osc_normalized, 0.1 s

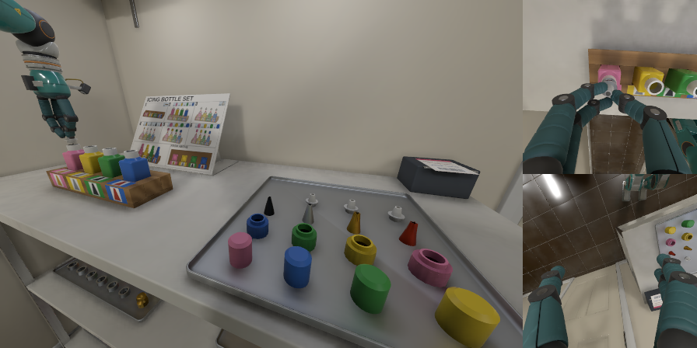R 398 -317 367, 1 0 -100, 0 100 0, 126, tips 0 -75 146, 12 74 147, -12 74 147. L 225 783 150, -1 2 -100, 31 -95 -2, 0, tips 0 10 145, 12 -11 147, -12 -3 144. Base. Head 39 20. Camera 180 59 207, 73 59 -34, 63 -78 0

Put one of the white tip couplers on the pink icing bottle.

[0.000, 0.000, 0.000, 0.000, 0.000, 0.000, -1.00, 0.000, 0.000, 0.000, 0.000, 0.000, 0.000, 0.000, 0.000, 0.000, 0.000, 0.000, -0.019, 0.000, 0.000, 0.000, 1.00, 0.000, 0.000, 0.000, 0.000, 0.000, 0.000, 0.000, 0.000, 0.000, 0.000, 0.000, 0.000, 0.000, 0.000]
